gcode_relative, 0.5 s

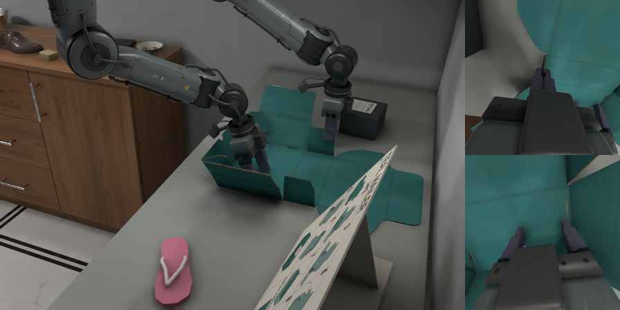R 366 -28 19, 35 -5 -94, -15 -99 0, 75. L 533 135 64, -3 1 -100, -18 -98 0, 6. Base. Camera 478 -994 670, -16 84 -52, 98 19 0

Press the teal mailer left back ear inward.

T1 G91 G1 X0.0 Y0.0 Z0.0 A0.0 B0.0 C0.0 S74.7
T2 G91 G1 X0.3 Y-0.4 Z-0.7 A-0.1 B-0.1 C-0.1 S0.3
